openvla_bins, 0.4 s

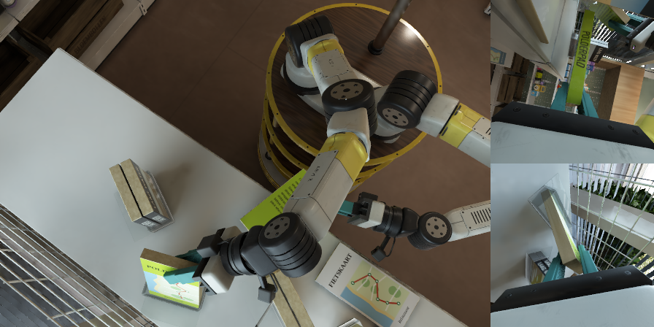R -129 200 758, -76 30 58, -34 59 -73, 29. L 152 80 903, -96 -26 8, -1 -23 -97, 21. Camera 939, -1 -24 -97

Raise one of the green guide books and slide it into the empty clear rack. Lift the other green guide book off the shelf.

130 132 110 106 119 131 127 128 128 128 128 128 128 1
